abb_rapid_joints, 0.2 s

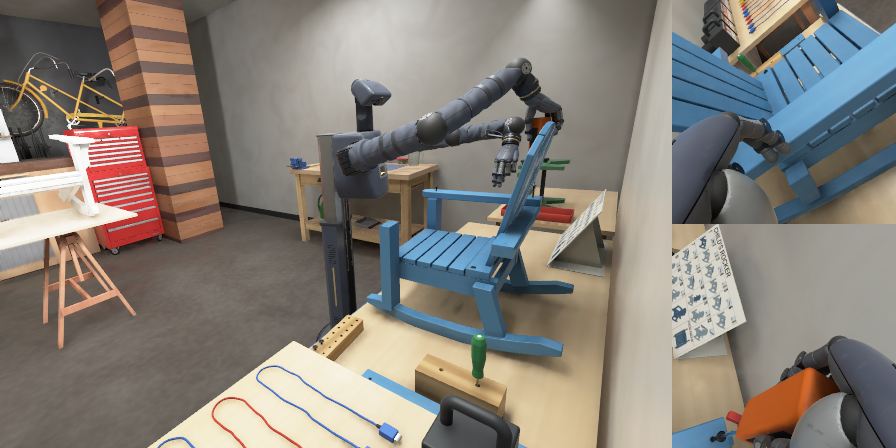R joints 107 23 -73 59 87 -82 8, 674 -119 568, 0 -1 -100, 87 50 -1, 37, tips 19 20 124, 20 71 126, 5 73 126, -12 65 122, -28 67 109. L joints 95 17 -86 62 124 -78 -60, 579 0 398, 0 0 -100, 25 97 0, 73, tips 15 -3 125, 24 -91 126, 7 -91 126, -10 -40 65, -21 -39 60. Torso joints 721. Base. Camera 494 -1383 664, -39 87 -30, 92 38 -7
T_ROB_R: MoveAbsJ [107.0,23.2,-73.2,59.0,86.6,-81.8,7.7], vmax, fine, tool0;
T_ROB_R: g_MoveTo 37.1;
T_ROB_R: Set_thumb [18.5,19.8,124.5];
T_ROB_R: Set_index [20.3,71.0,125.5];
T_ROB_R: Set_middle [5.0,72.7,125.6];
T_ROB_R: Set_ring [-12.4,64.5,122.0];
T_ROB_R: Set_little [-27.5,66.9,109.2];
T_ROB_L: MoveAbsJ [95.1,17.1,-85.6,62.4,123.6,-78.2,-60.4], vmax, fine, tool0;
T_ROB_L: g_MoveTo 73.2;
T_ROB_L: Set_thumb [15.1,-2.8,124.7];
T_ROB_L: Set_index [24.1,-91.0,125.7];
T_ROB_L: Set_middle [6.6,-91.0,125.7];
T_ROB_L: Set_ring [-9.5,-39.7,65.4];
T_ROB_L: Set_little [-21.3,-38.9,59.8];
Set_torso [721.1];
Set_base [0.0,0.0,0.0];

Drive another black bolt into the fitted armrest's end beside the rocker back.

T_ROB_R: MoveAbsJ [106.4,23.9,-73.2,60.7,86.3,-81.4,8.5], vmax, fine, tool0;
T_ROB_R: g_MoveTo 22.0;
T_ROB_R: Set_thumb [18.5,48.7,116.4];
T_ROB_R: Set_index [19.6,55.9,121.6];
T_ROB_R: Set_middle [4.6,60.8,122.5];
T_ROB_R: Set_ring [-11.8,64.1,121.8];
T_ROB_R: Set_little [-27.4,66.8,109.2];
T_ROB_L: MoveAbsJ [95.2,17.1,-85.6,62.5,123.6,-78.1,-60.3], vmax, fine, tool0;
T_ROB_L: g_MoveTo 73.7;
T_ROB_L: Set_thumb [15.0,-2.2,124.7];
T_ROB_L: Set_index [24.0,-91.2,125.7];
T_ROB_L: Set_middle [6.6,-91.1,125.8];
T_ROB_L: Set_little [-20.6,-39.0,59.4];
